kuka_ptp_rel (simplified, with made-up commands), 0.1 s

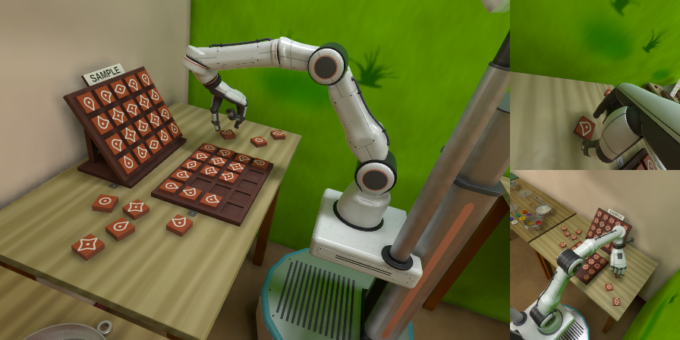R joints 2 33 74 -71 123 89, 609 -143 52, -3 -1 -100, -67 -74 3, 36, tips 21 27 177, 21 106 178, 9 61 105, -14 57 94, -31 56 84. Torso joints 327. Base. Camera 229 924 602, 19 -82 -55, -94 -31 14

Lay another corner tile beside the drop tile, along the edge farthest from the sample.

PTP_REL {A1 0.01, A2 0.27, A3 -0.23, A4 -0.13, A5 0.08, A6 0.13}
GRIP(35.4)
